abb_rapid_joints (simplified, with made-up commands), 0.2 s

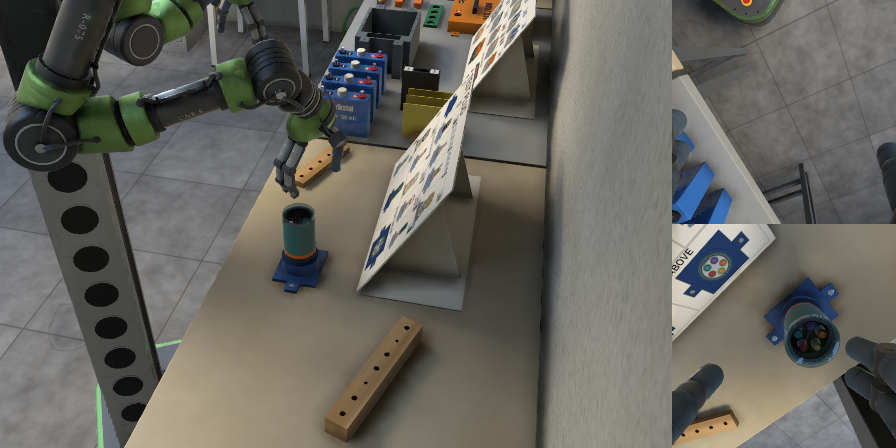R joints 3 -38 142 18 -68 151, 286 -198 1057, 0 0 -100, -91 -41 0, 85, tips 0 -51 145, 12 50 146, -12 50 146. L joints 31 -16 126 -42 -105 -104, 272 420 1042, 0 0 -100, -51 86 0, 126, tips 0 75 145, 12 -74 147, -12 -74 147. Torso joints 813. Base. Camera 35 -1206 1802, 22 74 -64, 96 -28 0
T_ROB_R: MoveAbsJ [2.7,-37.9,141.6,18.4,-67.8,151.5], v10, fine, tool0;
T_ROB_R: g_MoveTo 84.5;
T_ROB_R: Set_thumb [0.0,-51.4,145.0];
T_ROB_R: Set_index [11.5,50.2,146.3];
T_ROB_R: Set_middle [-11.5,50.2,146.3];
T_ROB_L: MoveAbsJ [31.4,-16.2,126.2,-41.6,-104.6,-103.9], v10, fine, tool0;
T_ROB_L: g_MoveTo 126.1;
T_ROB_L: Set_thumb [0.0,75.2,145.4];
T_ROB_L: Set_index [11.5,-74.1,146.5];
T_ROB_L: Set_middle [-11.5,-74.1,146.5];
Set_torso [813.0];
Set_base [0.0,0.0,0.0];

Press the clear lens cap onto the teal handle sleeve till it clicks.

Stop;
